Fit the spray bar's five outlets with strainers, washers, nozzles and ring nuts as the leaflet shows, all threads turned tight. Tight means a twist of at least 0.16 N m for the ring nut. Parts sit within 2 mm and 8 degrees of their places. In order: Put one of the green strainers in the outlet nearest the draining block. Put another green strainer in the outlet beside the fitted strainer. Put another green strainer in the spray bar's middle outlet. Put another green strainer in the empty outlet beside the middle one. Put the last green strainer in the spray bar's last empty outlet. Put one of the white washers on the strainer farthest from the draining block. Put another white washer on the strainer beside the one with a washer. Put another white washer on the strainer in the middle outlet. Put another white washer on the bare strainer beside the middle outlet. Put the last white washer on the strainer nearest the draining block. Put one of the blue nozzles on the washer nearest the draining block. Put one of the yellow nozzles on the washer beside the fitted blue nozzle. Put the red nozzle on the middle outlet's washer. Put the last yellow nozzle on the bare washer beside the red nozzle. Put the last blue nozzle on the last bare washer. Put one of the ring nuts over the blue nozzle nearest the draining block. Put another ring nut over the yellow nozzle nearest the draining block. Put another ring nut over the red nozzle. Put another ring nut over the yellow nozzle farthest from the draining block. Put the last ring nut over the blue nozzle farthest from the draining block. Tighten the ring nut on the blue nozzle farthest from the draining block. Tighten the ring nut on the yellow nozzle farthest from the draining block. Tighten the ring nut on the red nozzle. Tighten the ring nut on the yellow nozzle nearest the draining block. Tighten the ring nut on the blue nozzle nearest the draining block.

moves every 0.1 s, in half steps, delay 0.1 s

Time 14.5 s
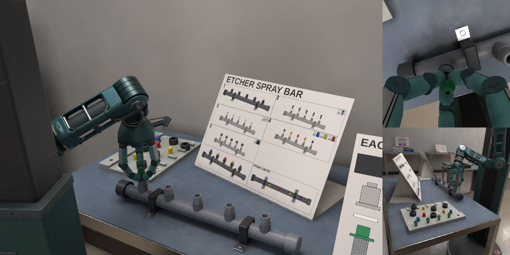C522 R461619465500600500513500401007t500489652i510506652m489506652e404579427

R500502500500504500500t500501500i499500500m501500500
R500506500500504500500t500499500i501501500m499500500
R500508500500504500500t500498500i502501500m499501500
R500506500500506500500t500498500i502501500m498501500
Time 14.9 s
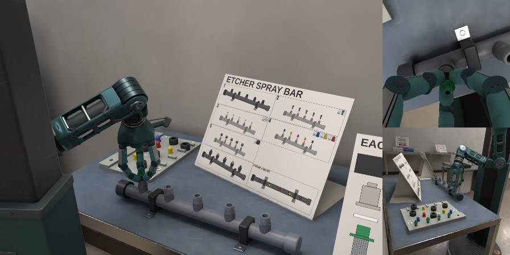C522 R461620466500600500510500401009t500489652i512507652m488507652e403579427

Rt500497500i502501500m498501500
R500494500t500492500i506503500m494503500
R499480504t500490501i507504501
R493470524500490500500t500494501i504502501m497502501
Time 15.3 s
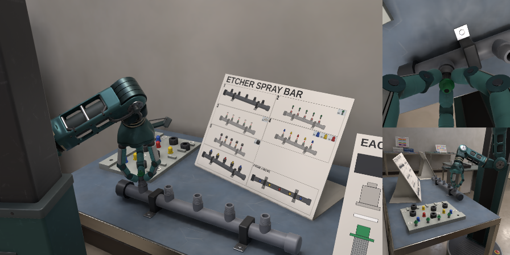C522 R461619466500600500508500400019t500483652i515509652m484509652e403579427

R484472547500474500500t500499501
R473480574500460500500t500501500
R466490598500452500500m501500500
R462498613500452502500
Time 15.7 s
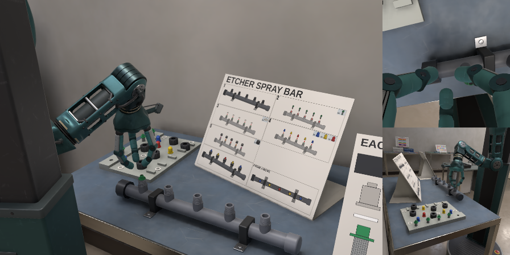C522 R457614477500600500529499404025t500480653i518510653m482510653e410580426

R457502622500452502500i499500500
R456504625502456502500
R456506625502462502500
R456512625502468502500
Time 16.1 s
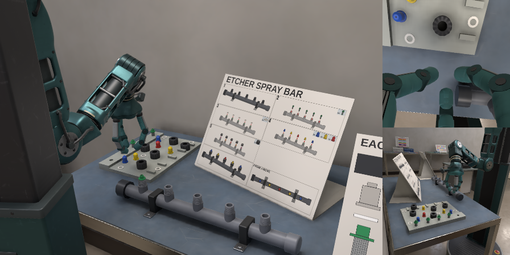C522 R449615500501600499557499418024t500480652i518510653m482510653e423581436

R455516621502472502500
R461518609502476502500
R468522595502480502500
R475526573502486502500
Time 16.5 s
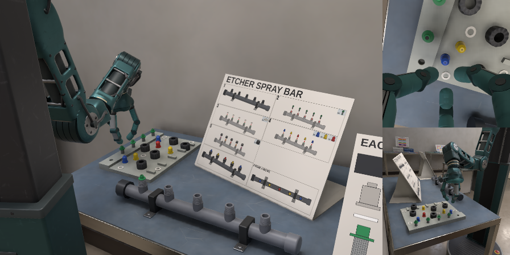C522 R439618527501600499574499433024t500480652i517510652m483510653e430578454

R483528551502492502500
R492524528
R496520511
hold
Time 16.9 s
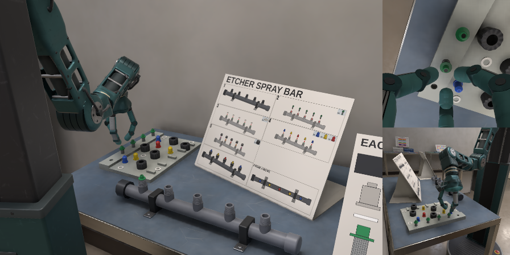C522 R435624537500600499578499437024t500480652i517510652m483510653e431575464

hold
hold
R502518500
R502534500
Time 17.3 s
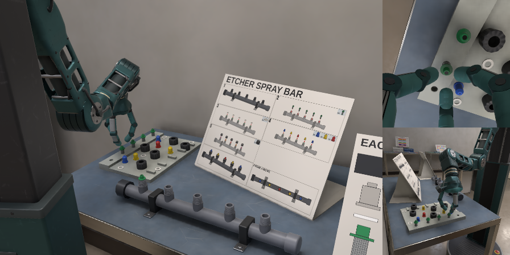C522 R435625537500600500578500437024t500480652i517510652m483510653e430575463

R500536500
R500530500
R500522500
R500514500
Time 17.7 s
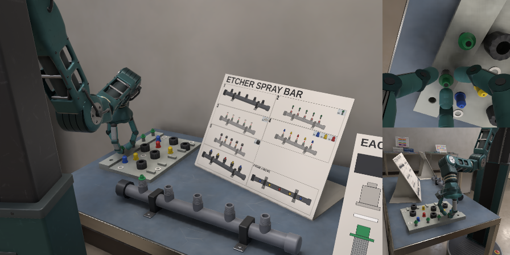C522 R435632537500600500578500437024t500480652i517510652m483510653e430575463

R500506500
hold
hold
Rt500505500i496497500m505497500
hold
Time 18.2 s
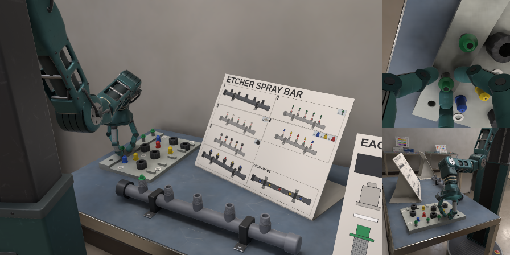C522 R435634537500600500578500437023t500480652i517510653m483510653e430575463

Rt500505500i495497500m505497500
Rt500505500i495497500m506497499
Rt500505500i495497500m505497499
Rt500505500i495497500m505497500
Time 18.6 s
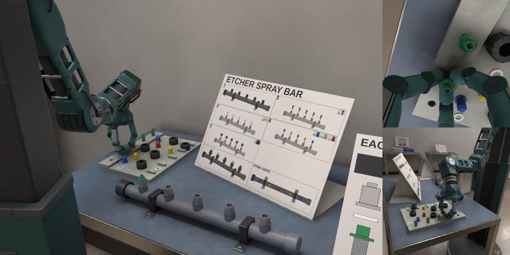C522 R435633537500600500578500437010t500487653i512507653m489506653e430575463

Rt500503498i496497497m504497497
Rt500506496i491495494m509495494
Rm509495494
hold
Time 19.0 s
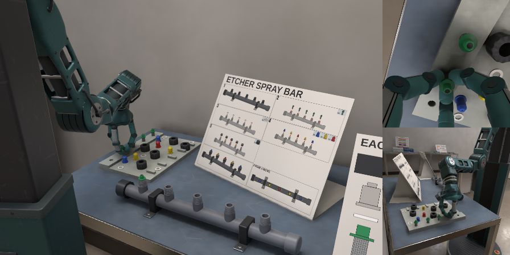C522 R435633537500600500578500437007t500488652i511506652m490506652e430575463

hold
R500488500
R502472498
R510458481500502500500
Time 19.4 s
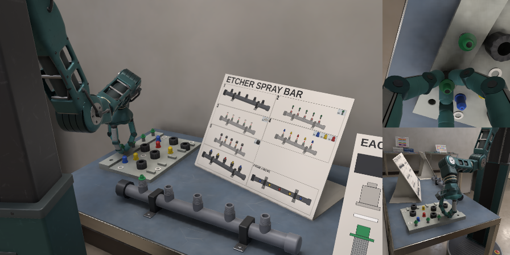C522 R435632537500600500578500437007t500488652i510506652m490506652e430575463

R521454458500508500500
R534454431500514500500
R546458410500520500500
R554464394498526500500
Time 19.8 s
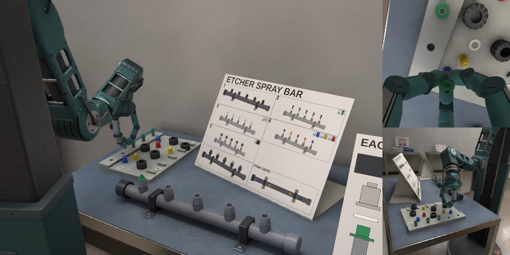C522 R441622526500600501573501431007t500488652i510506652m490506652e430578456

R560468384498530500500
R561470380498536500500
R561472380498540498500
R561476380498544498500
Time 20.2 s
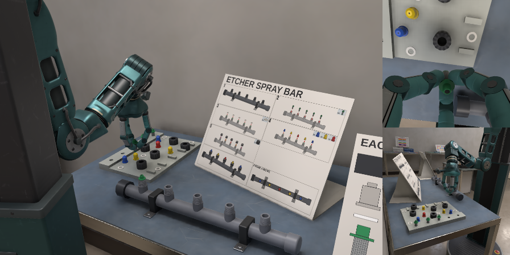C522 R454615502499600501554501416007t500488652i510506652m490506652e426581440

R561478380498550500500
R561480378496556501500
R561484380496558499500
R557488389496556499500
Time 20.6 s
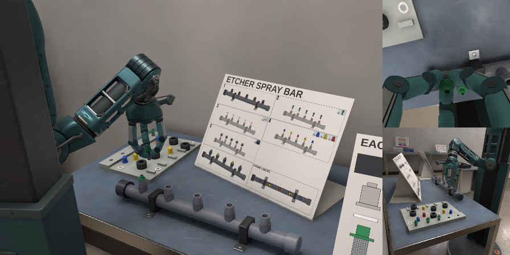C522 R467610476499600501519501402007t500488652i510506652m490506652e419581432

R550490403498552498500
R540494421498542498500
R530500442498532498500
R521508465498520498500
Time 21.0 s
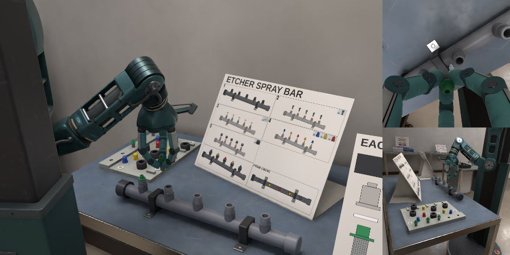C522 R477608457500600501485501401007t500488652i510506652m490506652e416581433

R511512483498510500500
R503508493
R502502498
R500500500498500498500
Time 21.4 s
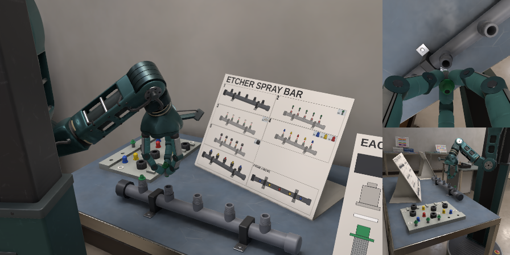C522 R479610453500600501478500403007t500488652i510506652m490506652e416581433

hold
hold
R500514500
R500528502
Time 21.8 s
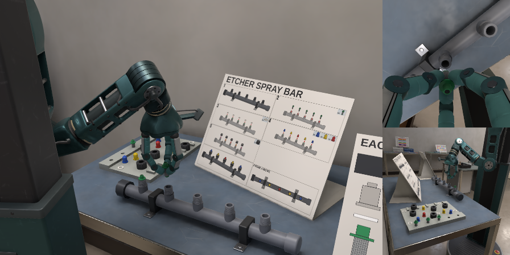C522 R479610453500600500478500403007t500488652i510506652m490506652e416581433

R500532500
R500530500
R500526500
R500520500
